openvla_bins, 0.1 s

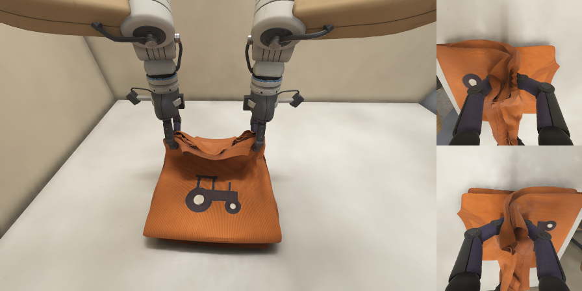R 97 -5 440, 0 75 66, -2 66 -75, 2, tips 0 -8 144, 0 10 145. L -113 -11 443, -1 75 67, 2 -67 74, 3, tips 0 8 143, 0 -11 146. Base. Head 0 46. Camera 1250, 0 -69 -72

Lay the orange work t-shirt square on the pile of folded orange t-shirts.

128 129 134 126 127 129 0 128 128 128 128 128 128 128 129 134 125 128 128 0 128 128 128 128 128 128 128 128 128 128 128
